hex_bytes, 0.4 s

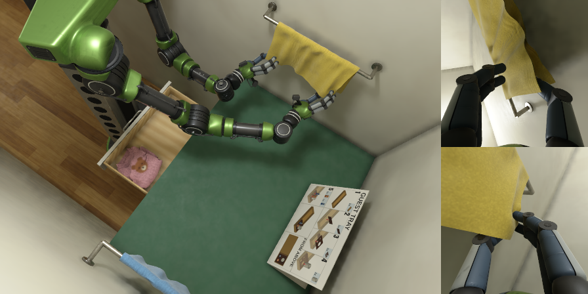R 513 991 578, 78 -54 32, -1 -51 -86, 0, tips 0 -3 146, 12 5 147, -12 5 147. L 301 1003 741, 82 -55 16, 8 39 92, 29, tips 0 24 145, 12 -22 147, -12 -22 146. Base. Camera 2170, 8 94 33, 100 -9 0

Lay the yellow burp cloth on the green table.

800800800800800800FFF8008008008008008008008008007FE83D7F3800800800EFA8007967E780085A7EE80085C7EE800800800
